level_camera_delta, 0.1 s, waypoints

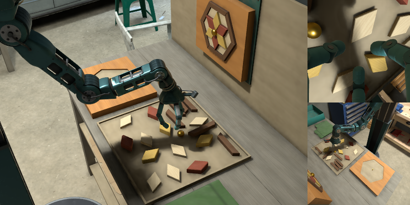R 22 988 1101, 3 91 -41, -61 -31 -73, 39, tips 0 -30 152, 24 14 152, -24 14 152. Base. Camera 1098, -4 62 78, 100 6 0

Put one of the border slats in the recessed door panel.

R503513566526525495491t500501501i502501501m498501501
